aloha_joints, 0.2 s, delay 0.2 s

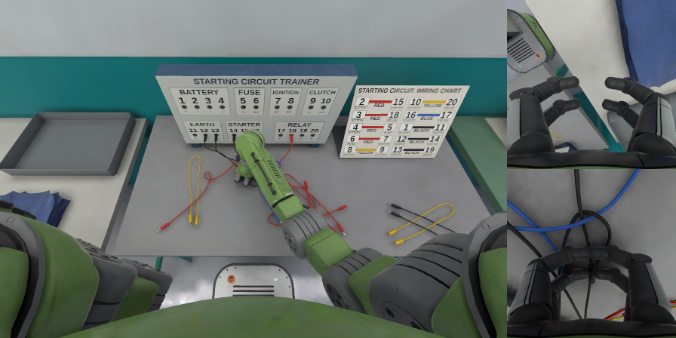R joints -27 7 30 59 39 -113 -84, 501 27 819, 4 6 -100, -85 52 0, 0, tips 19 -6 127, 18 3 127, -18 11 129, -18 -12 130. L joints 71 3 68 38 129 142 -62, 251 644 977, 7 -4 -100, 45 89 0, 33, tips 19 25 131, 18 -24 131, -18 -24 131, -18 24 131. Torso joints 763. Base. Head 0 60. Camera 96 3 1594, 50 0 -87, 0 -100 0
[1.243, 0.052, 1.191, 0.664, 2.251, 2.481, -1.084, 0.26, 0.019, 0.025, 0.131, 0.018, -0.024, 0.131, -0.018, -0.024, 0.131, -0.018, 0.024, 0.131, -0.466, 0.127, 0.530, 1.025, 0.689, -1.975, -1.474, 0.00, 0.019, -0.006, 0.127, 0.018, 0.003, 0.127, -0.018, 0.011, 0.129, -0.018, -0.012, 0.130, 0.763, 0.000, 0.000, 0.000, 0.001, 1.047]

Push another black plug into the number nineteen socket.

[1.243, 0.049, 1.196, 0.664, 2.248, 2.484, -1.086, 0.26, 0.019, 0.025, 0.131, 0.018, -0.024, 0.131, -0.018, -0.024, 0.131, -0.018, 0.024, 0.131, -0.455, 0.110, 0.543, 1.034, 0.701, -1.999, -1.471, 0.00, 0.019, 0.007, 0.118, 0.018, -0.018, 0.111, -0.018, -0.017, 0.110, -0.018, 0.018, 0.109, 0.763, 0.000, 0.000, 0.000, 0.001, 1.047]
